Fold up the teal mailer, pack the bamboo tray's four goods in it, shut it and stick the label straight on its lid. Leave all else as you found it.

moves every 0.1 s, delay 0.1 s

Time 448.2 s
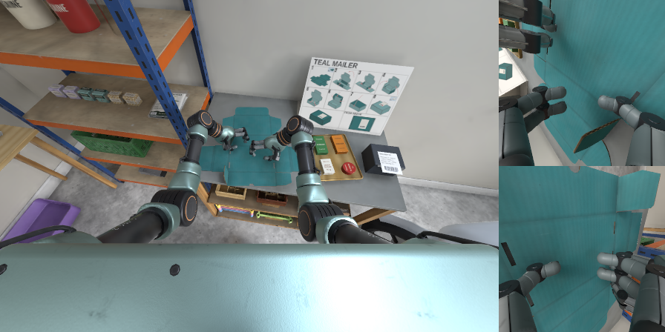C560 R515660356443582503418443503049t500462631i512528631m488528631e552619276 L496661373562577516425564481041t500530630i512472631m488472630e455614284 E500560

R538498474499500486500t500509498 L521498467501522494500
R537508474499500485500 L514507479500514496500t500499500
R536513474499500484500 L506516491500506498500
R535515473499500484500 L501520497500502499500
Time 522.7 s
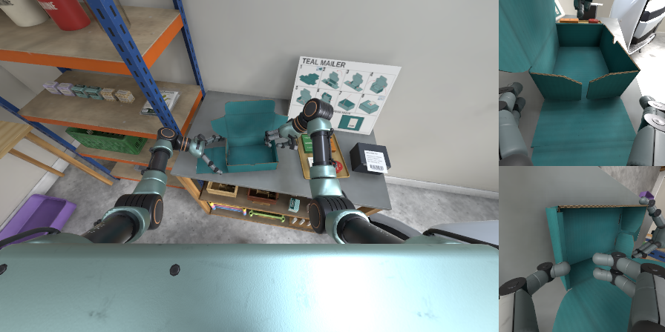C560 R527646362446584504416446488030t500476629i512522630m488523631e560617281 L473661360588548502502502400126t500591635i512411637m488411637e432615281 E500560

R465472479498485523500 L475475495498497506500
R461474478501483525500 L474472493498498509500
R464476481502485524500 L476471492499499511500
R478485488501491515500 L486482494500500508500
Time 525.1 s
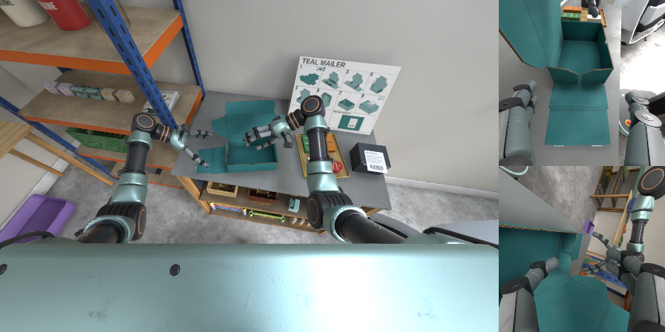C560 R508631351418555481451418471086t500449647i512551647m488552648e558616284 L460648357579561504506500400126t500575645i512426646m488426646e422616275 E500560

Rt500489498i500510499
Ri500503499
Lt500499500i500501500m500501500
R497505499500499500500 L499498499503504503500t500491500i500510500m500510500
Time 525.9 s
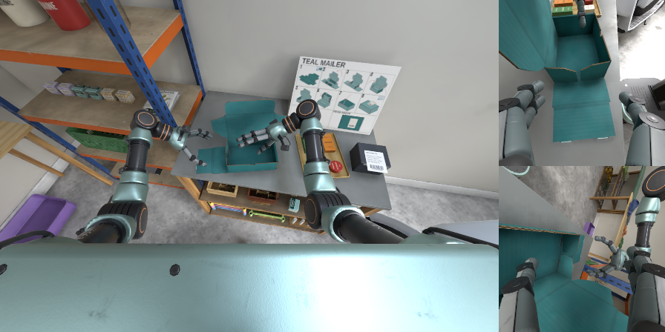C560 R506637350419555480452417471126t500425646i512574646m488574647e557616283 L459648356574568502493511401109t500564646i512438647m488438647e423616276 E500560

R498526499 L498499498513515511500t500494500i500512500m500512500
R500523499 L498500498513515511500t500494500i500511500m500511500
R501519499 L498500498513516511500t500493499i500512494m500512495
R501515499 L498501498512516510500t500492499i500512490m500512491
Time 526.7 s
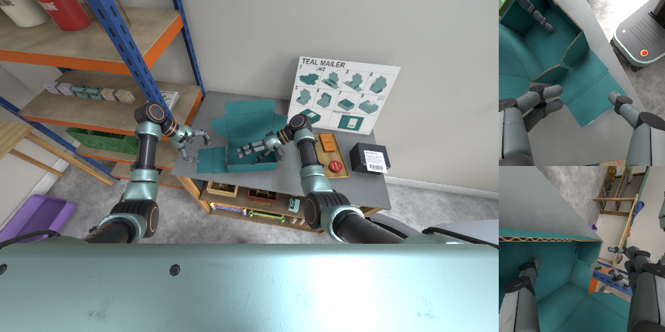C560 R504653351419555479452418469126t500429647i512574646m488574647e556615284 L455649356549587502442534426062t500547645i512468633m488467634e430617278 E500560

R496511497499500502500t500490496 L496504502508519508500t500487487i500502499m500503499
Rt500487495 L494504503508519508500t500489492i500501500m500499500
Rt500484494 L494504503507519509500t500495500i500505499m500502499
Rt500482493 L495504502507519508500t500505503i500501500m500501500
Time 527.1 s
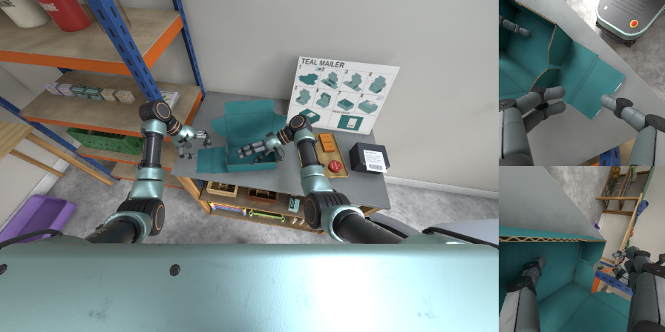C560 R505654352420557480450419468121t500435649i512574646m488574647e556615284 L453651357538592501420534450044t500532632i512471631m488471631e433618279 E500560

Rt500480492 L494506502507519508500t500501498i500501500
Rt500479491 L492511502506517508500t500498495m500501500
Rt500478491 L491516502505516507500
Rt500477490 L492516501504512505500t500499499i500502500m500502500
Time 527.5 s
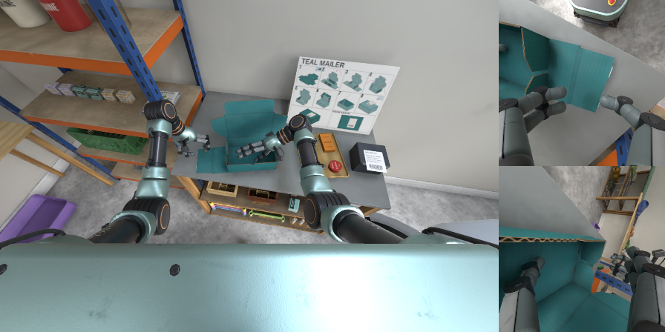C560 R504654352420557481450419469123t500433648i512574646m488574647e556615285 L450654358527596502406527477043t500532631i512472630m488471631e436618280 E500560

Rt500476489 L494511501t500498500i500499500m500501500
Rt500475488 L496508500i500499500
Rt500475488 L497507501i500499500
Rt500474487 L498506501
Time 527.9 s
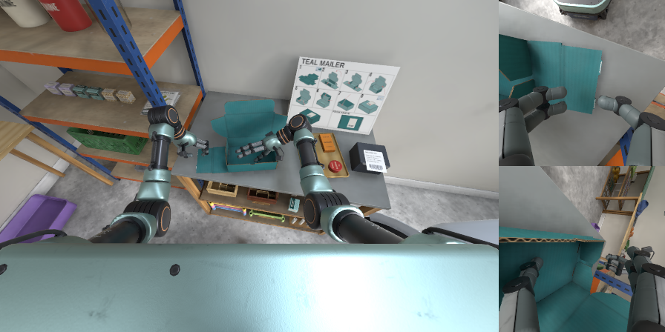C560 R504653352420557480450419469125t500431647i512574646m488574647e556615285 L448659358523597503403523489040t500530630i512472630m488473631e437619279 E500560

L497506501
L497507500
L497507500
L497506501
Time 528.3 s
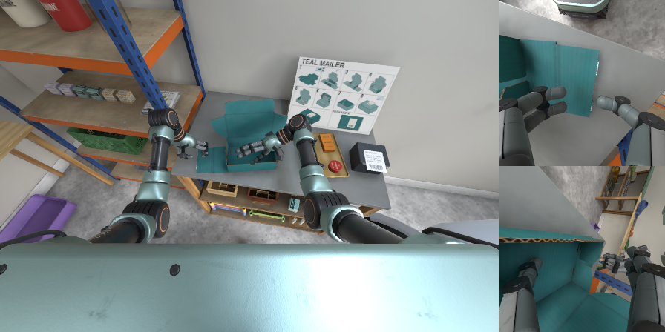C560 R504653352420557480450419469126t500430647i512574646m488574647e556615285 L447662358523597503403523488040t500529630i512472630m488473631e436619278 E500560

Rt500474487 L498506501
L499505501
L499503501
Rt500474486
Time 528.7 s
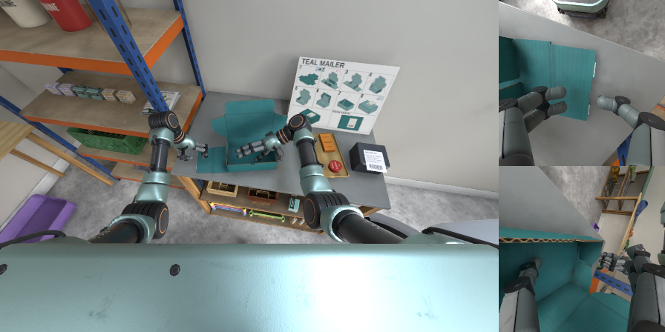C560 R504653352420557480450419469126t500430647i512574646m488574647e556615285 L446664358523597503403523488040t500529630i512472630m488473631e435619278 E500560

hold
Rt500473485
hold
Rt500472484
L500502503
Rt500471483 L500502504
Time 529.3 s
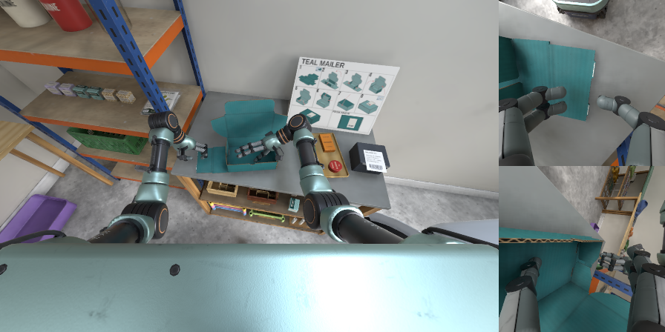C560 R504653352420557480450419469126t500429648i512574646m488574647e556615285 L446664358523597503403523488040t500529630i512472630m488473631e435619278 E500560

hold
Rt500470482
hold
Rt500470481
L501505501
Rt500469481 L502510501
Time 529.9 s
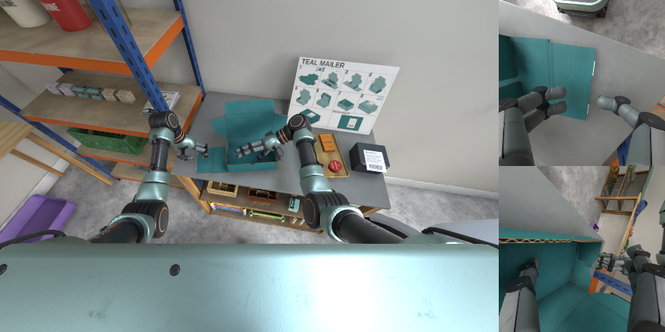C560 R504653352420557480450419469126t500428647i512574646m488574647e556615285 L446665359523597503403523488040t500529630i512472630m488473631e436619279 E500560

L502513502
L502514502
L506511502
Rt500471482 L513506502
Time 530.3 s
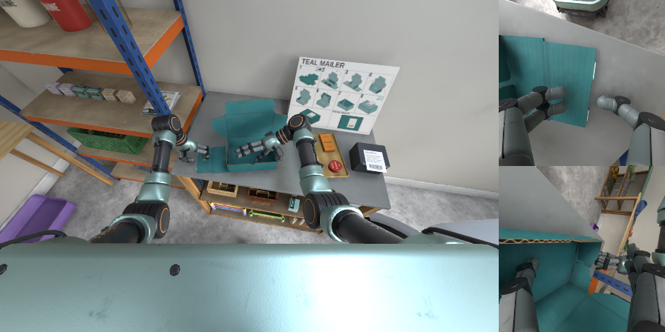C560 R504653352420556480451419469126t500427646i512574646m488574647e556615285 L446669359523597503403523488040t500529630i512472630m488473631e436619279 E500560

L514500502
Rt500472483 L509497502
L504492502500501498500
Rt500472484 L504485502500500497500t500497499
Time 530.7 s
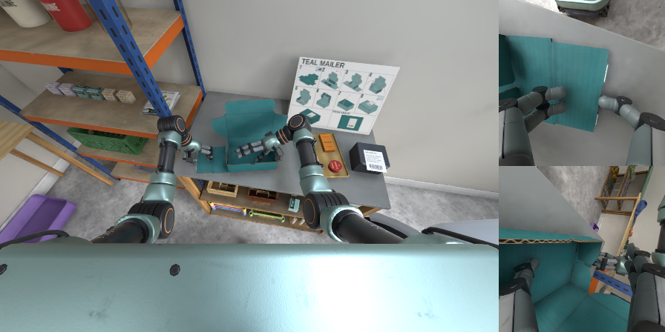C560 R504653352420556480451419469126t500427645i512574646m488574647e556615285 L450670359522597503403522488042t500531631i512472630m488473631e440619279 E500560

Rt500473485 L506482502500500494500t500496498
L508482502501500491500
Rt500474486 L510483502501500489500t500494498
Rt500475487 L513484502501500488500t500493498
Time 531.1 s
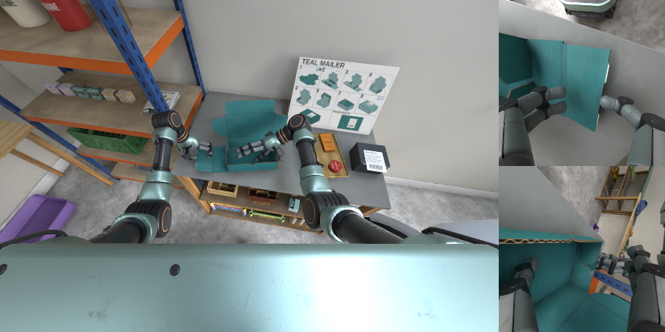C560 R504653352420557480450419469126t500427645i512574646m488574647e556616285 L451663359530595504405530489044t500533630i512472630m488473631e437619279 E500560

Rt500476487 L517484503501500487500t500492498
Rt500476487 L521485503501500487500
Rt500476487 L510492502500500490500t500494500
L488502501500500496500t500497501
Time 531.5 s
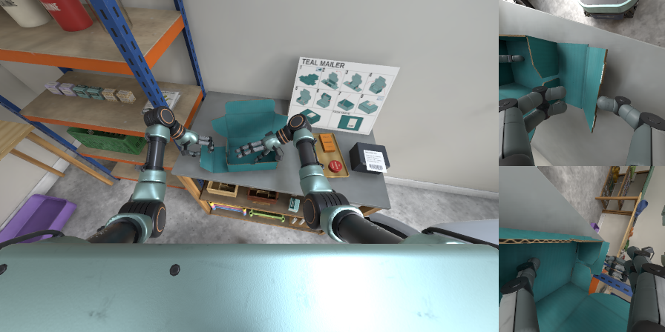C560 R504653352420557480450419469126t500428646i512574646m488574647e556616285 L457655360545589506412546490038t500527627i512472630m488473631e434618279 E500560

Rt500476487 L473511500500500500500t500499501
L470519499t500502501
Rt500474485 L479525500500500501500t500504501
L490529500
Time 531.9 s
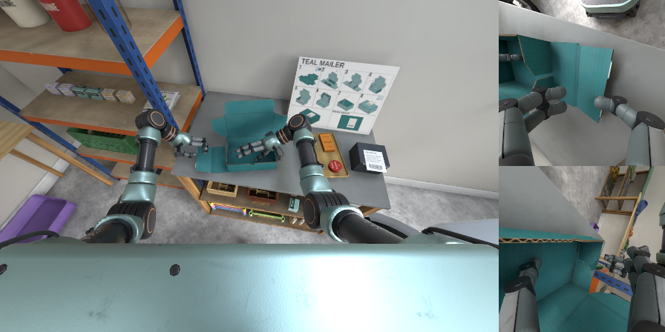C560 R504653352420557480450419469126t500429647i512574646m488574647e556615285 L449659359548588506413548490036t500525628i512472630m488473631e427618277 E500560

Rt500474486 L501522501499500501500
L511511502
Rt500475487 L520499503501500498500
Rt500475487 L526495503501500494500
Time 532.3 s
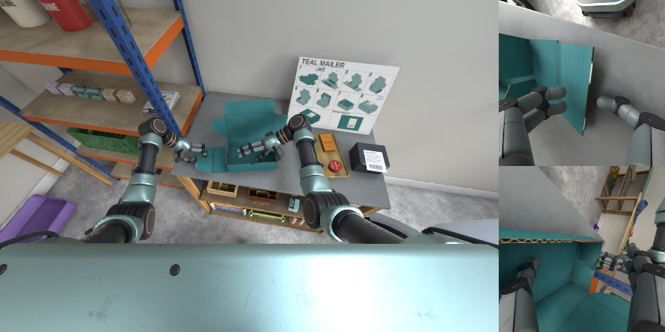C560 R504653352420557480450419469126t500429646i512574646m488574647e556615285 L448667359547588505412547489039t500529629i512472630m488473631e428618277 E500560

L526486503501500487500
Rt500476487 L523477503502500481500
Rt500475487 L521473503502500477500
L520472503502500476500
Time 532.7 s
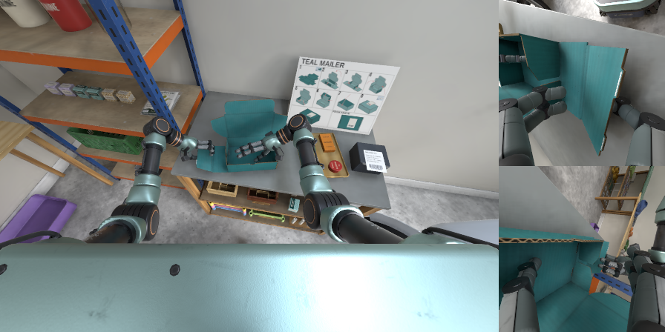C560 R504653352420557480450419469126t500429647i512574646m488574647e556615285 L459661359561579507422562491040t500529629i512472630m488472631e429618277 E500560

L521471503502500476500
Rt500476487 L523473503502500478500
L527477503502500482500t500499501
Rt500475486 L531480503501500487500
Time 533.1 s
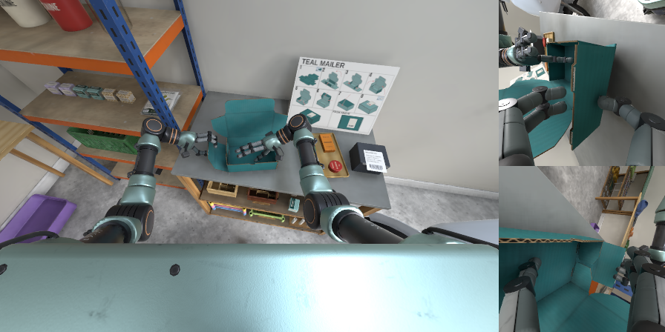C560 R504653352420557480450419469126t500429647i512574646m488574647e556615285 L468648360584553509447585494040t500530629i512472630m488472631e427618276 E500560

L534486503501500493500
L536494504500500499500
L515498503500500500500
Rt500475487 L478498500500500497500
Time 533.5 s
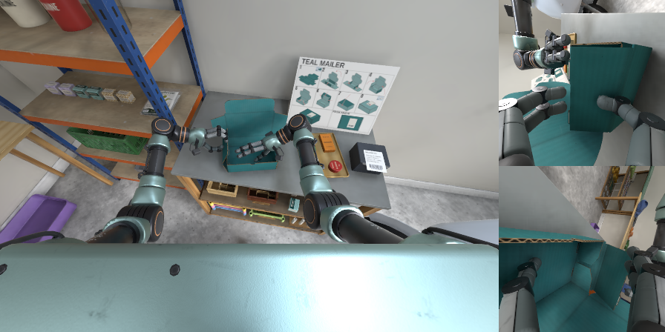C560 R504653352420557480450419469126t500429646i512574646m488574647e556615285 L482642361590543510457590495039t500529630i512472630m488473631e434620277 E500560

L451502498500500494500
L446507497500500493500
L447511497501500492500
Rt500475486 L448515497501500492500t500500499
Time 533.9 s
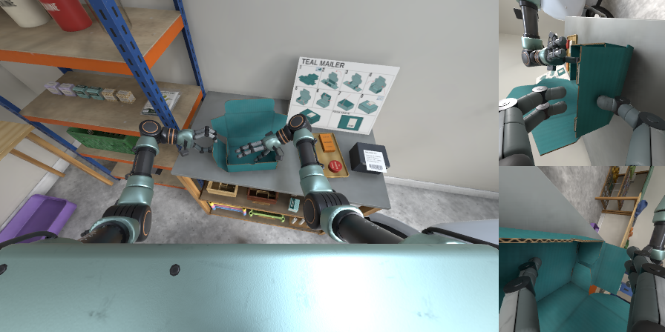C560 R504653352420557480450419469126t500429647i512574646m488574647e556615285 L467642360592537510463593495039t500529630i512472630m488472631e424617276 E500560

L460524499501500495500
Rt500474485 L475536500500500499500
L499533501499500503500
Rt500473485 L525516503499500505500
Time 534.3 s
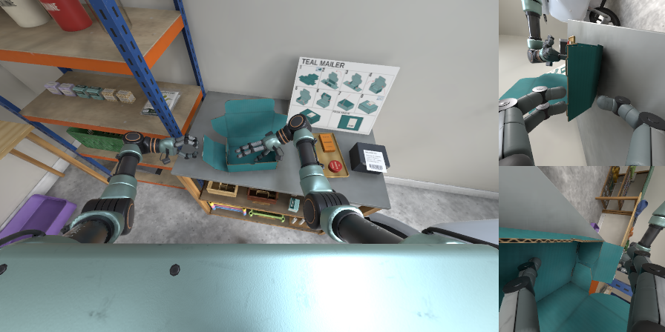C560 R504653352420557480450419469126t500429647i512574646m488574647e556615285 L450652359595529511471596497039t500529629i512472630m488473631e416612280 E500560

L539503504499500506500
L542499504499500506500
L539499504499500509500
L535497504498500515500
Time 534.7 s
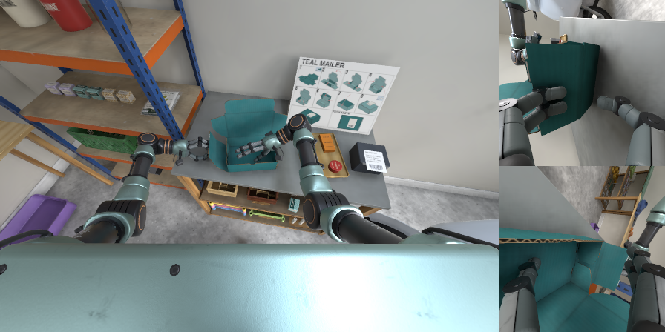C560 R504653352420557480450419469126t500428647i512574646m488574647e556615285 L463655360592537510464593496039t500529629i512472630m488473631e423616278 E500560

L532495504497500522500
L528496504497501527500
Rt500473484 L526500505497502529500
L522506506497502530500
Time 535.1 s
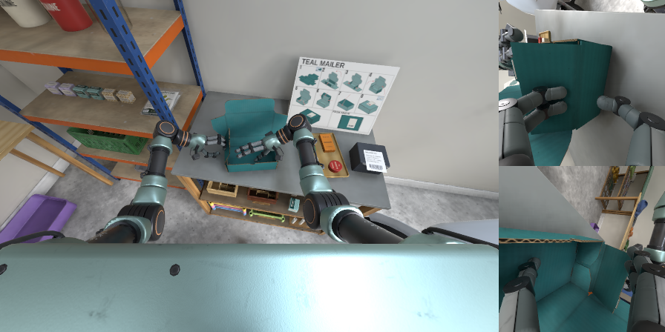C560 R504653352420557480450419469126t500428647i512574646m488574647e556615285 L476654361578563508438578493039t500529629i512472630m488473631e436619278 E500560

Rt500473484 L518513508497502528500i500498502m500498501
Rt500473484 L512521508497501524500m500497502
L506526508498501518500i500498502m500497502
L502530507499501512500
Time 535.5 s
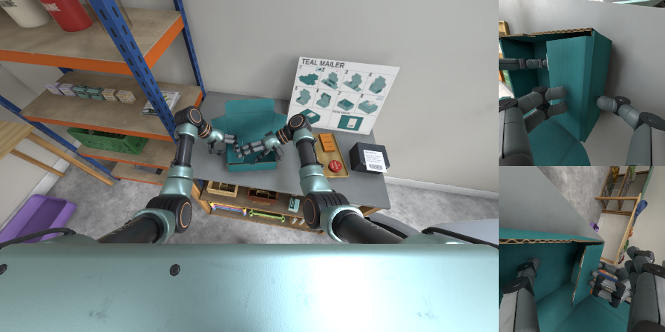C560 R504653352420556480451419469126t500428646i512574646m488574647e555615285 L483659363548588504413548492039t500529629i512472630m488473630e453617283 E500560

L499523505500500506500m500499501
L499512502
L499504501500500501500i500501500
Lm500501500
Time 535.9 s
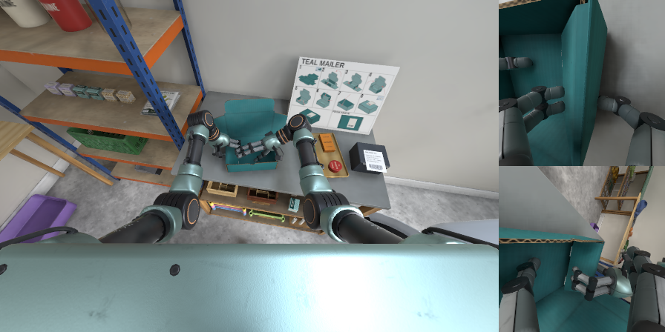C560 R504653352420556480451419469126t500428646i512574646m488574647e556615285 L483667365538593503408538493041t500529629i512470632m488470631e457615284 E500560

Li500501499
Rt500473485 L498502501t500495500m500501499
L496503501
L495503501
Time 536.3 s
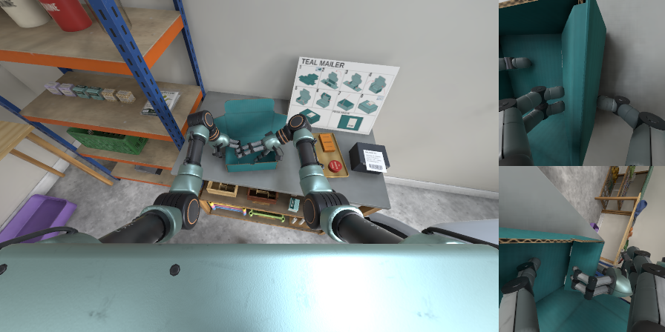C560 R504653352420556480451419469126t500428646i512574646m488574647e555615285 L483667365537593503408537493040t500527629i512470631m488470631e456615284 E500560

L496503501
L496502501i500501499
Rt500472484 L495500501m500501499
L495499501t500499500
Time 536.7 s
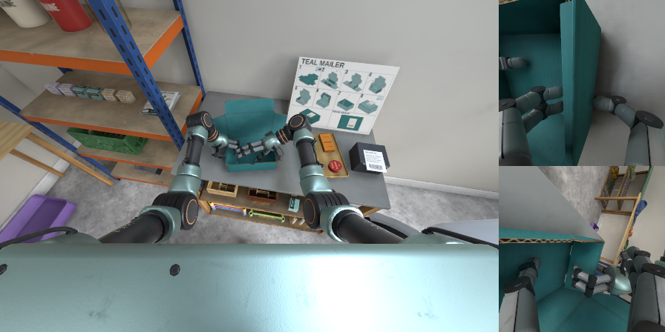C560 R504653352420556480451419469126t500428647i512574646m488574647e555615285 L481668364537593503408537493038t500524629i512469631m488469631e456616284 E500560

Rt500472483 L496498502i500501500
L496498502500500498500i500501500m500501500
Rt500471482 L496497502500500496500t500501499i500504499m500503499
Rt500471483 L497496501500500494500t500496497i500508497m500508497
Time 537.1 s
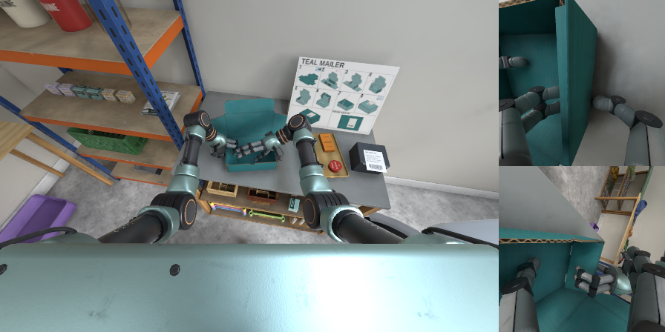C560 R503653352420556480451419469126t500428646i512574646m488574647e555615285 L480667365539592503408539493038t500523629i512468631m488468631e454616284 E500560

Rt500471484 L497496501500500494500t500491495i500513495m500512495
Rt500472485 L498497501500500494500t500491496m500512496
Rt500473485 L498499501500500495500t500493498i500510497m500510497
Rt500473485 L497500501500500497500t500495499i500508497m500508498
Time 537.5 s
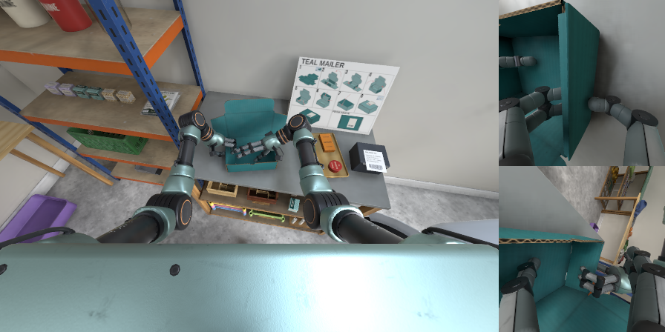C560 R503653352420556480451419469126t500428646i512574646m488574647e555615285 L480665365546589504412546493022t500516625i512476629m488476628e451616284 E500560

Lt500496500i500508498m500507498
Lt500496500i500508498m500508498
Lt500495499i500509497m500509497
Lt500494498i500510496m500510496
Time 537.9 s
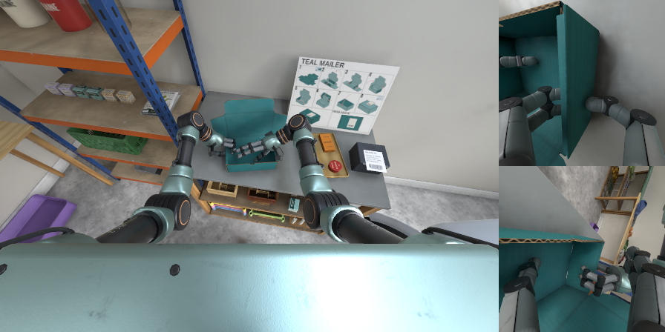C560 R503653352420556480451419469126t500428647i512574646m488574647e555615285 L480665365548588504412548493018t500513625i512478630m488478629e450616284 E500560

L499503501499500502500t500496499i500508497m500508497
Rt500472484 L501505501499500506500t500498500i500506498m500506498
L502507501499500508500t500500502i500505499m500505499
L503509501499500509500t500502502i500504499m500504499
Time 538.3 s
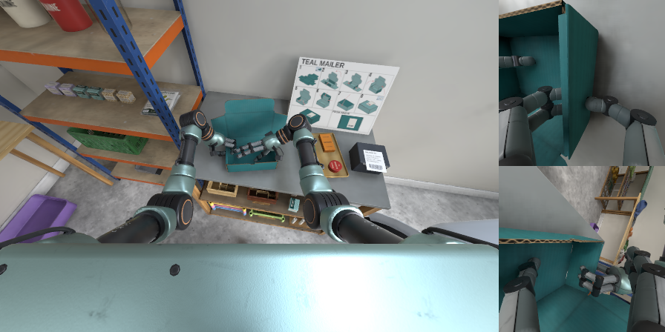C560 R504653352420556480451419469126t500427647i512574646m488574647e556616286 L480665365542591504410542493018t500513625i512478629m488478629e452616284 E500560

Rt500472483 L504512501498500510500i500503500m500502500
L504512502498500511500t500502501i500502500
L503508502499500508500t500501501i500501500m500501500
L502505501i500501500
